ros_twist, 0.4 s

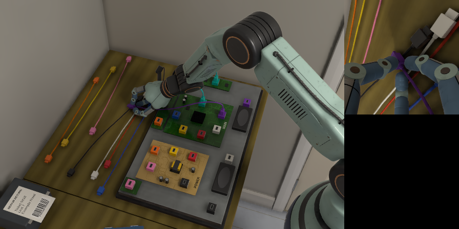R 640 -269 842, 71 3 -71, -71 9 -70, 12, tips 0 -14 147, 11 6 147, -14 8 147. Base. Camera 223 588 1907, 21 -61 -76, -95 -33 0

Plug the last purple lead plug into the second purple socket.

twist: {linear: {x: -0.001, y: 0.001, z: -0.010}, angular: {x: 0.00, y: 0.00, z: 0.00}}
gripper: {position: 0.001}
thumb: {thumb_x: 0.000, thumb_y: 0.005, thumb_z: 0.000}
index: {index_x: -0.016, index_y: -0.008, index_z: 0.000}
middle: {middle_x: 0.013, middle_y: -0.005, middle_z: 0.001}
cmd_vel: {linear: {x: 0.000, y: 0.000}, angular: {z: 0.000}}
